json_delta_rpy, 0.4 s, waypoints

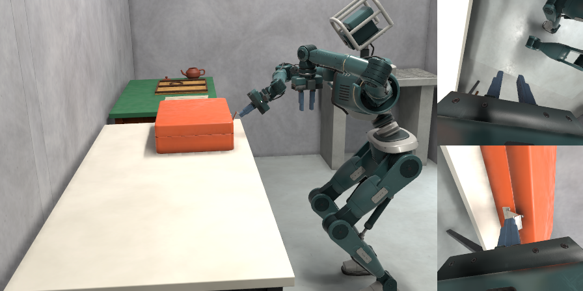R 552 -116 97, 82 5 -57, 57 5 82, 0. L 337 253 208, 0 0 -100, -98 -18 0, 30. Base. Camera 789 2173 688, -5 -95 -31, -100 7 -3

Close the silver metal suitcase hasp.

{"right": {"position": {"x": 7.8, "y": -0.6, "z": 7.4}, "rotation": {"roll": 0.1, "pitch": -0.4, "yaw": 1.2}}, "left": {"position": {"x": 0.1, "y": 0.0, "z": 0.0}}, "base": {"forward": -0.3, "left": 0.0, "turn_left": 0.0}}
